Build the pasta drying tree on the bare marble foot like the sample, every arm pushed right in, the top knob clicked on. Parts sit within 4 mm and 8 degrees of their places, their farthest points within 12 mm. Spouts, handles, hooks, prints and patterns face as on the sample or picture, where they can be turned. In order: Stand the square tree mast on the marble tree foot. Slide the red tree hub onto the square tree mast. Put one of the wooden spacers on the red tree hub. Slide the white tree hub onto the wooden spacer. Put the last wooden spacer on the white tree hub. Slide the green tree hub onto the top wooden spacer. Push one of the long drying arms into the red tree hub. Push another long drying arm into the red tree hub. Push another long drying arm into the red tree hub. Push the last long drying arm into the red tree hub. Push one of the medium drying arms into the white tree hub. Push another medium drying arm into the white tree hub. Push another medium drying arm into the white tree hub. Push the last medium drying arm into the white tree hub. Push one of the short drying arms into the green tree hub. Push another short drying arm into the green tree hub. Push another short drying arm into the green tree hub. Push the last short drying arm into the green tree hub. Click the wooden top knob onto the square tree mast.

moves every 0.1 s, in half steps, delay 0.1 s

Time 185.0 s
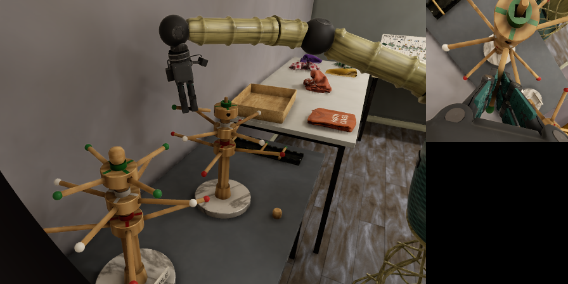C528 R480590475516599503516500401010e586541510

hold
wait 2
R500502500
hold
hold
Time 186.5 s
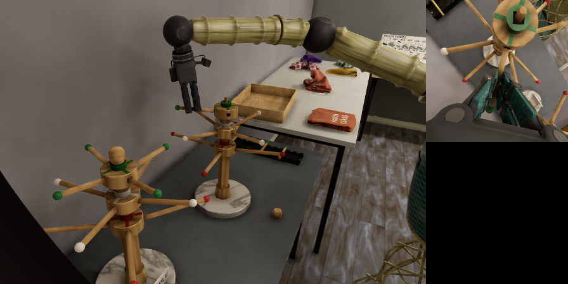C528 R484591476515599503516501401010e588540514

R517500503
R517500503
R517502503
R520502503
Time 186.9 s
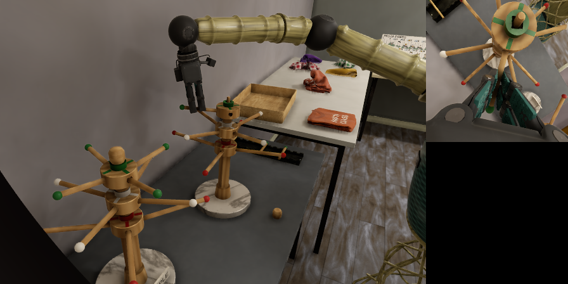C528 R487591477515599503517501401010e591539518

R520502503
R518502504
R517502503
R511502502e504506509
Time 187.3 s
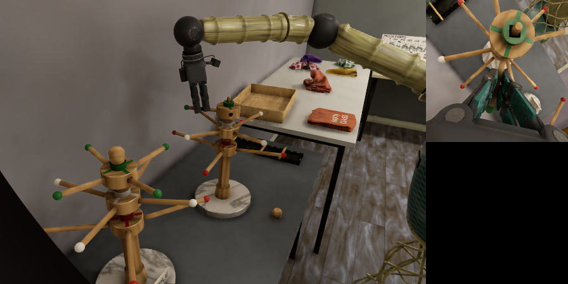C528 R491591477515599503516500401010e593538521

hold
R500502500
R494502499
R492502499
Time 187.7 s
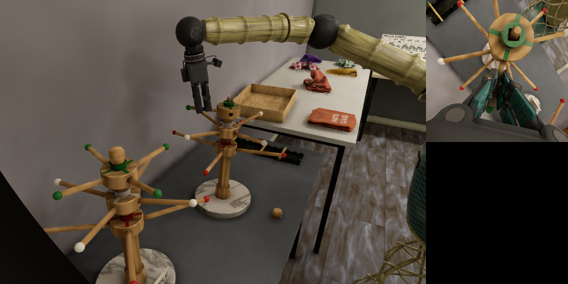C528 R492591477515599503516500401010e594539522

R490504500
R492502499500500500500
hold
hold
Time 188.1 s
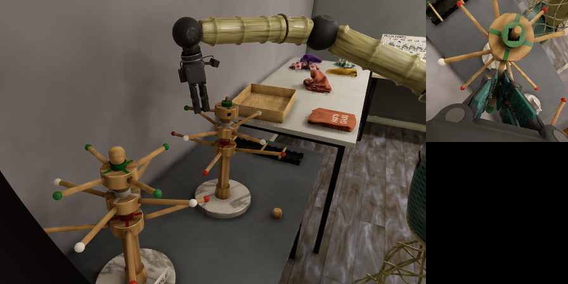C528 R490592477517599503516500401010e592540520

hold
R500502500501500502523
hold
hold
